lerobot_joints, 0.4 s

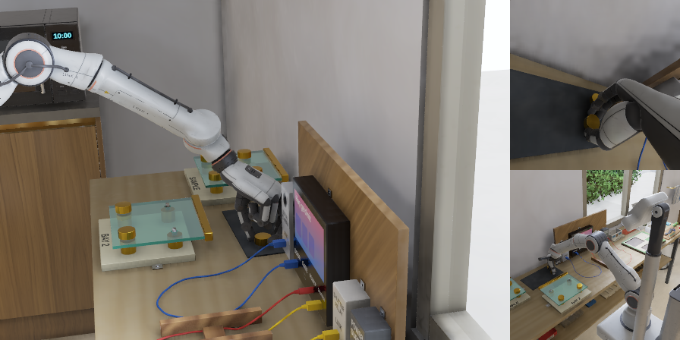R joints -5 48 76 -46 32 49, 840 22 26, -1 0 -100, 92 -39 0, 30, tips 21 40 177, 34 91 178, 8 92 178, -14 58 84, -30 58 76. Torso joints 510. Base. Camera 554 -1736 829, 14 93 -34, 99 -16 -3
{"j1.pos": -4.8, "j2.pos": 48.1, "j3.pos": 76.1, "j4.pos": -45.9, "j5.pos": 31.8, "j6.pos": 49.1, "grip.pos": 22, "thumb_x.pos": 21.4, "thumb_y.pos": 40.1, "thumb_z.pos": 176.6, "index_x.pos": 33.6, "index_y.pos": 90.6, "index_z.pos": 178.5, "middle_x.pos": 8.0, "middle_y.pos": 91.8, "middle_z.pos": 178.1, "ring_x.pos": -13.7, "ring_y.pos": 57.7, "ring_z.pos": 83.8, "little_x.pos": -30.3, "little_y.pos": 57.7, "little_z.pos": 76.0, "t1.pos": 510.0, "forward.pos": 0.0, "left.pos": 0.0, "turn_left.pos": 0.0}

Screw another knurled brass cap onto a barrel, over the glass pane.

{"j1.pos": -4.8, "j2.pos": 46.8, "j3.pos": 76.0, "j4.pos": -44.7, "j5.pos": 33.1, "j6.pos": 47.1, "grip.pos": 11, "thumb_x.pos": 24.5, "thumb_y.pos": 73.8, "thumb_z.pos": 164.9, "index_x.pos": 30.9, "index_y.pos": 73.1, "index_z.pos": 173.1, "middle_x.pos": 7.7, "middle_y.pos": 75.6, "middle_z.pos": 171.9, "ring_x.pos": -14.7, "ring_y.pos": 58.6, "ring_z.pos": 80.8, "little_x.pos": -30.3, "little_y.pos": 58.7, "little_z.pos": 73.0, "t1.pos": 510.2, "forward.pos": -0.1, "left.pos": 0.0, "turn_left.pos": 0.0}
